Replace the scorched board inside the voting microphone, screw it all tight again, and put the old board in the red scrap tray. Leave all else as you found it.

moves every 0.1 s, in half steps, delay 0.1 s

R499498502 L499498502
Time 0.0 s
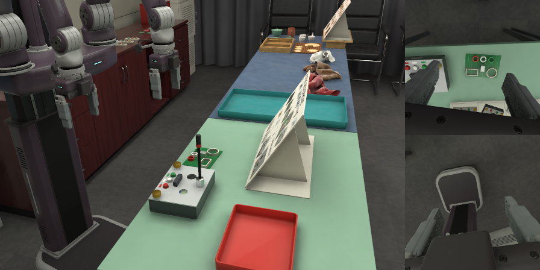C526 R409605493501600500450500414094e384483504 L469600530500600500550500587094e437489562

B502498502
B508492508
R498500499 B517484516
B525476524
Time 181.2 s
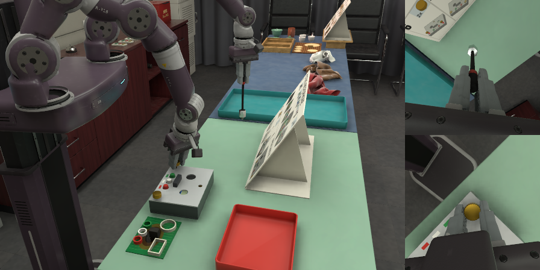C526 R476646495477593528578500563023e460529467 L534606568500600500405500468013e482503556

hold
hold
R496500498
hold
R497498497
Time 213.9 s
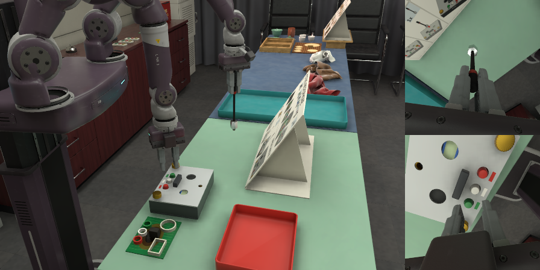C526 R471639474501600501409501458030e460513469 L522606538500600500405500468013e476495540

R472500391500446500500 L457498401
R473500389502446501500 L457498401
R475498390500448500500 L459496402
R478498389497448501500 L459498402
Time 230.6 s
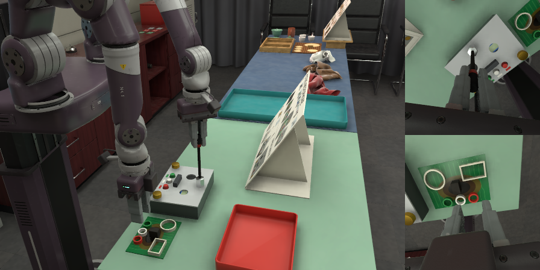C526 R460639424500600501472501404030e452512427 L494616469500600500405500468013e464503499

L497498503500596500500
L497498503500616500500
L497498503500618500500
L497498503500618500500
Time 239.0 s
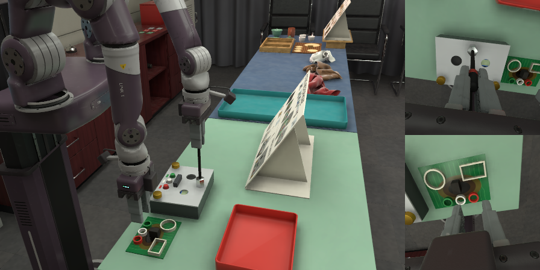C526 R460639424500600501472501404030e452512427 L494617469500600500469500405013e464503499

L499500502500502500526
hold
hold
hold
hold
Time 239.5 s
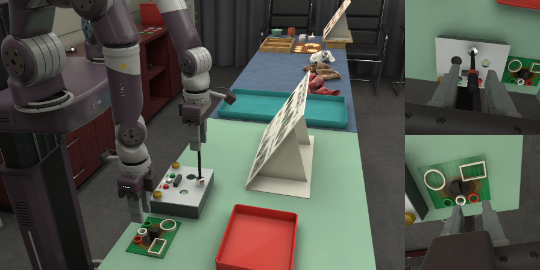C526 R460639424500600501472501404030e452512427 L494617469500600500468500405039e464503499

hold
R498500504 L498494504
R503510508498500499500 L498474504
R508520517 L498452504500498500500
R511532524 L501436509500494500500
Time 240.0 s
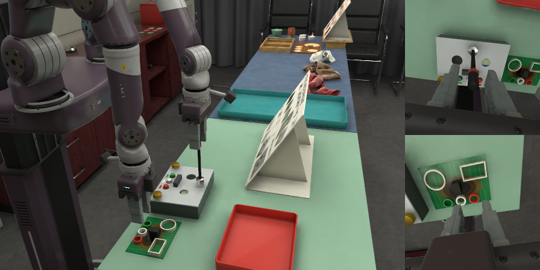C526 R461641425500600500472500404030e453515429 L494613469500600500468500405039e462500500

R514542528 L506436522500486500500
R513536525 L518458551500466500500
R509524519499500497500 L530482578500446500500
R503512512 L536494595502434501500
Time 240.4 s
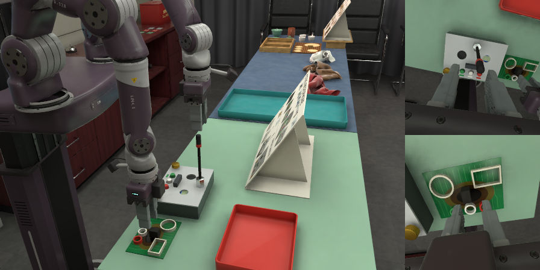C526 R464649430500600500472500404030e455523433 L497603477500600500486500401039e461493508

L538498605502428501500
R499498502 L540498606500426500500
L540498606503426499500
L541498604503428499500
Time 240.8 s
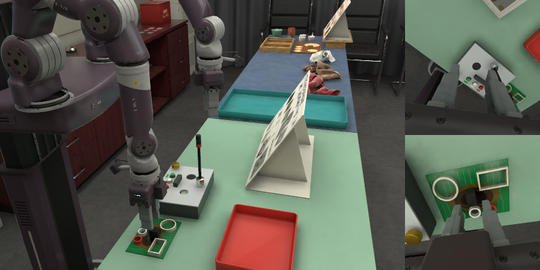C526 R464650431501600500472500404030e454523433 L506602498500600499538499408039e466491520

L538500605503428499500
L538500605503426499500
L540498606502426501500
L540498606502426501500
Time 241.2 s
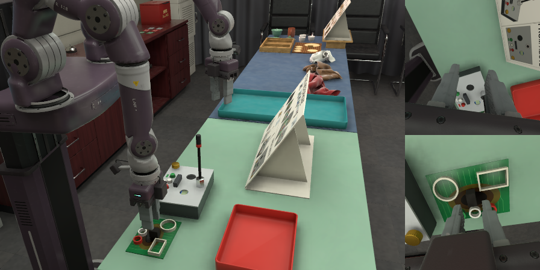C526 R464650431501600500472500404030e454523433 L514602520500600499581500441039e471492532

L540498606503426499500
L541498604503426499500
L538498601503430499500
L530498584503442499500
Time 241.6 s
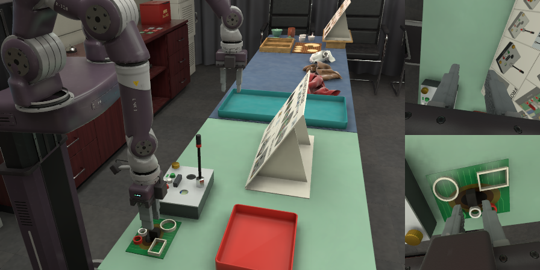C526 R464650431501600500472500404030e454523433 L523602542499600499600501492039e475494544

L522498561503458499500
L510498533503476499500
L504498510
hold
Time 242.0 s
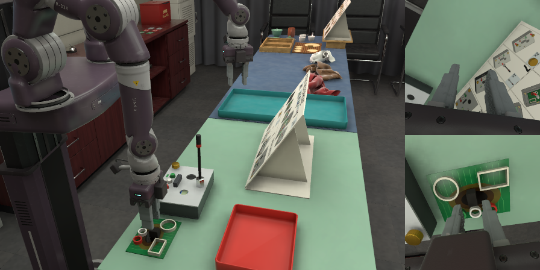C526 R464650431501600500472500404030e454523433 L527602553500600500598500518039e477496548

hold
hold
hold
hold
L496498498
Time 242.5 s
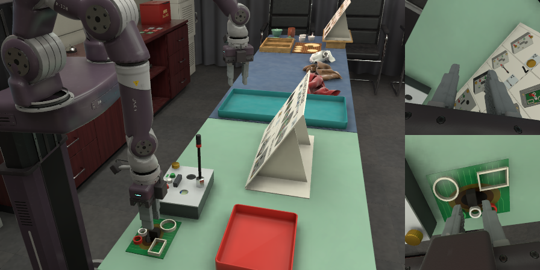C526 R464650431501600500472500404030e454523433 L528602553500600500598500518039e477496548

hold
hold
L498498499
hold
R498506499
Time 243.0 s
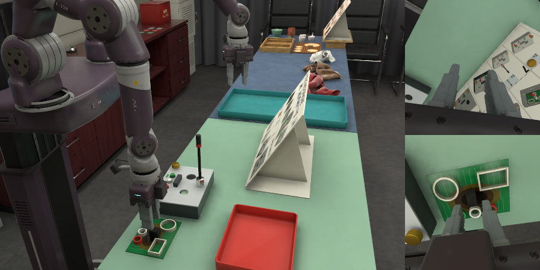C526 R464650431501600500472500404030e454523433 L528602553500600501598500518039e477496547

R498522499
R499532502
R499534502
R500524500
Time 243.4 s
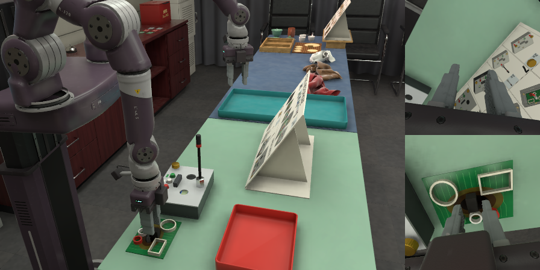C526 R465656431501600500472500404030e455530433 L528602553500600501598500518039e477496547

R498510499
hold
R498498499
hold
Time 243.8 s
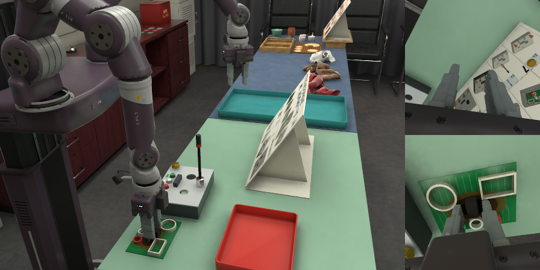C526 R464658431501600500472500404030e454531433 L527602553500600500598500518039e477496547

hold
R497500501500500500470
hold
hold
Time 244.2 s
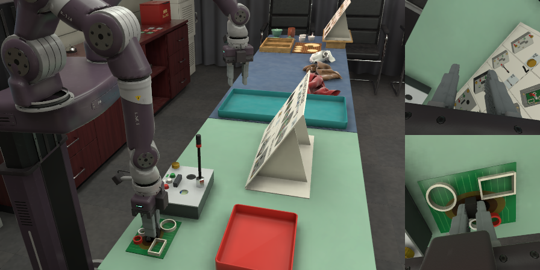C526 R464658431501600500472500404015e454531434 L528602553500600501598500518039e477496548

R498498499
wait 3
R499498502
hold
Re508500497
Re509500495
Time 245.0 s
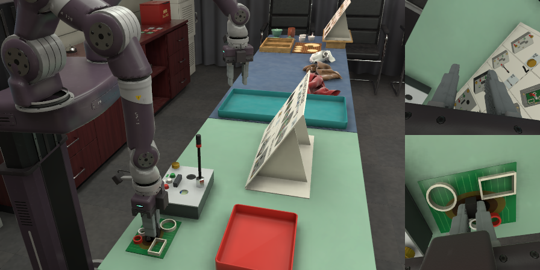C526 R464658431501600500472500404015e455531434 L528602553500600500598500518039e477496547

Re509500495
Re509498495
Re509498495
Re510498496
Re510498496
Re510498496
Re511498494
R499488502501500498500
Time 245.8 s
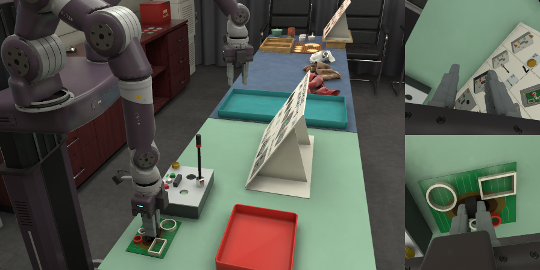C526 R464658431501600500472500404015e455531433 L528602553500600501598500518039e477496548

R497468501
R498444499
R501422498
R514422497501500503500
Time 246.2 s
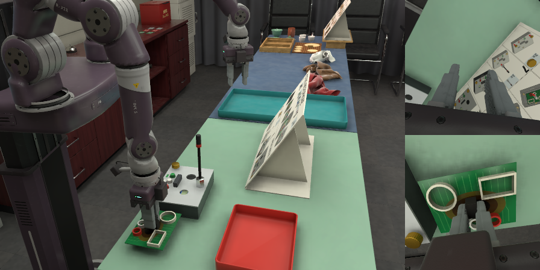C526 R465646431502600500472501404015e454520433 L527602553500600501598500518039e477496548

R540448493
R566476489
R584494486
R593500485
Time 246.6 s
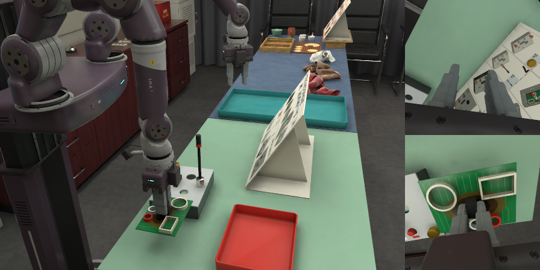C526 R478639429500600501472501404015e469513430 L528602553500600501598500518039e477496547

R600500484e552510496
R612498482
R628496485
R619498485
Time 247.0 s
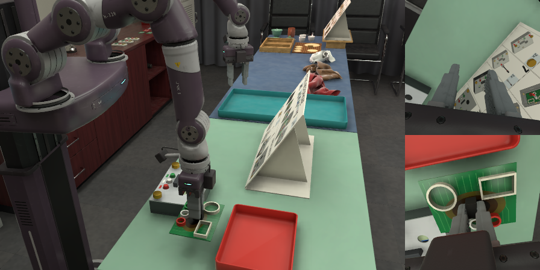C526 R500640425500600500472500404015e477516430 L527602553500600501598500518039e477496548

R612500482
R607500482498500499500
R597504482
R581516484
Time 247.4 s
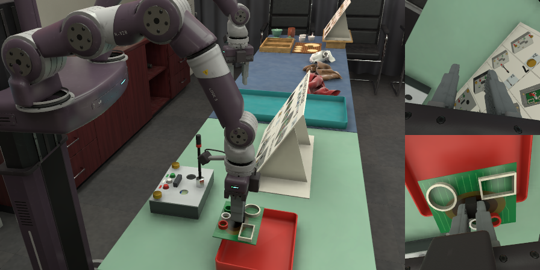C526 R523640422499600500472500404015e482528431 L528602553500600501598500518039e477496548

R550538491
R521556496
R505560498
R499554497
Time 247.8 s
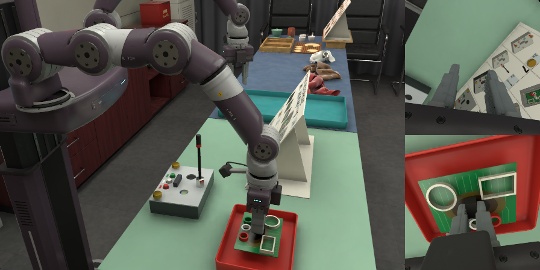C526 R531651421499600500472500404015e484543431 L528602553500600501598500518039e477496548

R498538499
R498522499
R498508499
hold
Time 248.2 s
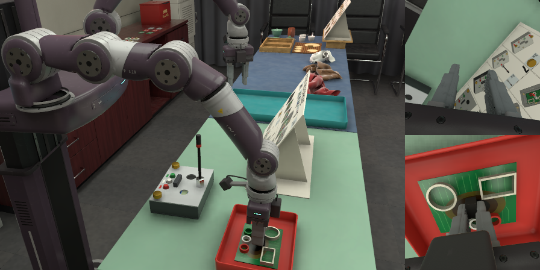C526 R531657421501600500472500404015e484548431 L527602553500600500598500518039e477496548

R496502500
hold
R496502500501500503510
R496502500501500503509
R496500498500500500500
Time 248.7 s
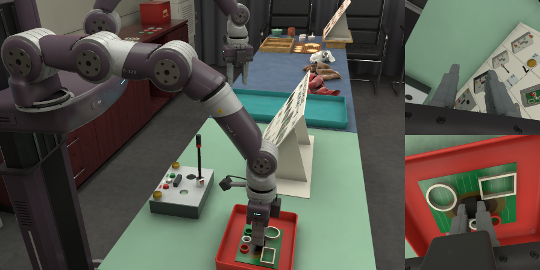C526 R531657421500600500472500404025e484549430 L528602553500600500598500518039e477496548

R498496499
R497492501
R497478501
R496458500
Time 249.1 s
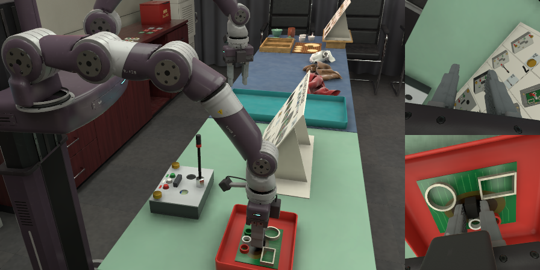C526 R531656421500600500472500404024e484547430 L528602553500600501598500518039e477496548

R493436501
R483420504
R465418507
R448424511501500503536
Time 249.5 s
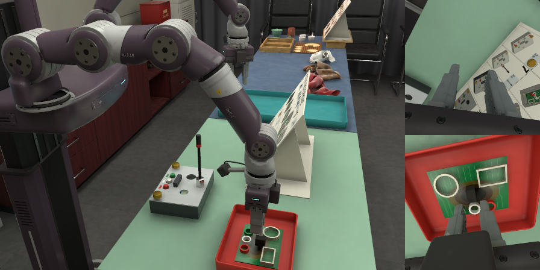C526 R529642421501600500472500404024e482529431 L528602553500600501598500518039e477496548

R433436515501500503500
R431446514
R443460513
R459472509
